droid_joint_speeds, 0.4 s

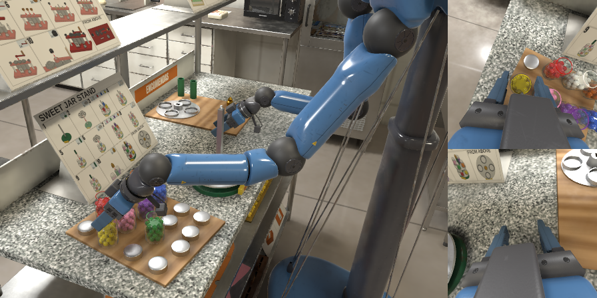R joints 0 -16 114 0 -48 0, 506 -215 915, 77 0 -64, 0 -100 0, 62. L joints 21 30 67 20 -62 -33, 719 391 943, 64 -8 -76, -13 -99 -1, 55. Torso joints 745. Base. Camera 359 1175 1623, 7 -87 -50, -99 -11 4

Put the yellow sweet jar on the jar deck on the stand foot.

[0.00, 0.00, 0.00, 0.00, 0.00, 0.00, 0.34, 0.00, 0.00, 0.00, 0.00, 0.00, 0.00, 0.84, 0.000, 0.000, 0.000, 0.000]
